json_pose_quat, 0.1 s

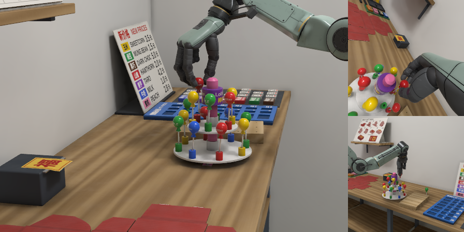R 694 -126 1052, 0 0 -100, 77 64 0, 21, tips 20 35 149, 31 75 150, 8 76 150, -13 50 71. Base. Camera 317 1330 1324, 28 -93 -24, -96 -29 -2
{"arm": {"position": [0.694, -0.126, 1.052], "rotation": [0.002, 0.423, 0.906, 0.000], "gripper": 0.021, "thumb": [0.020, 0.035, 0.149], "index": [0.031, 0.075, 0.150], "middle": [0.008, 0.076, 0.150], "ring": [-0.013, 0.050, 0.071]}, "base": [0.000, 0.000, 0.000]}

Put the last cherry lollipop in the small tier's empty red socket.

{"arm": {"position": [0.697, -0.126, 1.046], "rotation": [0.002, 0.423, 0.906, 0.012], "gripper": 0.006, "thumb": [0.021, 0.041, 0.148], "index": [0.031, 0.072, 0.149], "middle": [0.008, 0.074, 0.150], "ring": [-0.013, 0.051, 0.071]}}
